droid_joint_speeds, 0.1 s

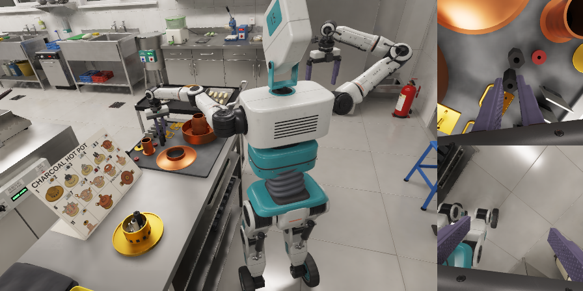R joints -17 115 55 118 -50 107 -131, 300 -310 329, 0 0 -100, 0 -100 0, 128. L joints 90 8 98 43 84 84 137, 560 522 63, 0 0 -100, -12 99 0, 22. Torso joints 377. Base. Camera -816 411 859, 81 -13 -57, -21 -97 -8

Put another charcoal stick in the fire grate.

[0.00, 0.00, 0.00, 0.00, 0.00, 0.00, 0.00, 0.00, 0.18, -0.01, -0.09, 0.02, -0.08, 0.17, -0.01, 1.00, 0.000, 0.000, 0.000, 0.00]
